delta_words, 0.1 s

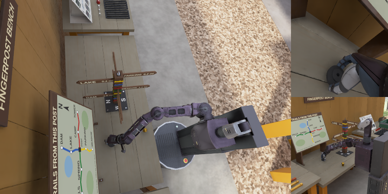R 2 1286 120, -1 100 -7, -99 0 10, 50, tips 13 6 105, 20 69 105, 5 68 105, -9 34 55, -18 33 49. Base. Camera 1303, 19 91 36, 98 -20 0

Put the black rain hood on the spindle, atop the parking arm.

R up 25 away 1 tipaway 0 close 16t501522497i499490499m500488497r500500498l500500499 B500500500
